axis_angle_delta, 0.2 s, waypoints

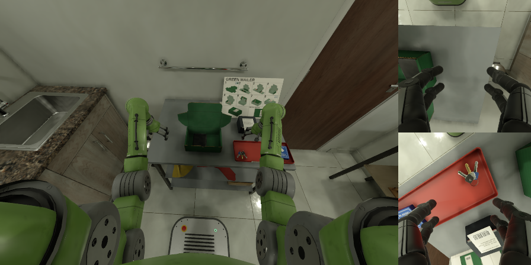R 574 -302 917, 9 0 -100, 48 88 4, 103, tips 18 -59 147, 18 60 147, -18 60 147, -18 -60 147. L 551 263 956, 14 -7 -99, 1 100 -7, 80, tips 19 48 147, 18 -48 147, -18 -48 146, -18 48 147. Base. Camera 109 4 1576, 61 3 -79, 5 -100 0

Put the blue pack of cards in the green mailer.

right position: -1.5 -15.7 -1.5; rotation: 0.05 0.06 -1.00 46.3; gripper: 10.4; thumb: 0.0 0.0 0.0; index: 0.0 0.1 0.0; middle: 0.0 0.1 0.0; ring: 0.0 0.0 0.0
left position: 0.0 0.0 0.0; gripper: 7.9; thumb: 0.0 0.0 0.0; index: 0.0 0.1 0.0; middle: 0.0 -0.1 0.0; ring: 0.0 0.0 0.0
base: 0.0 0.0 0.0
